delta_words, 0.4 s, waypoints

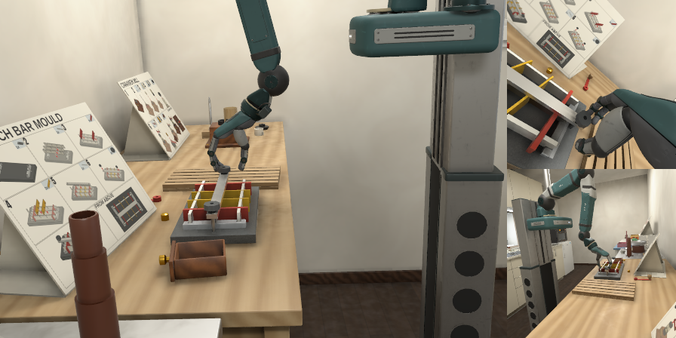R -74 328 1270, -1 100 0, -98 -1 18, 42, tips 15 20 124, 25 80 126, 6 73 125. Base. Camera 412, -1 26 97, 100 5 0

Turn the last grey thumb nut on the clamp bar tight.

R left 30 down 1 away 9 tipaway 0 close 4t500500500i498491500m500502500 B500500500
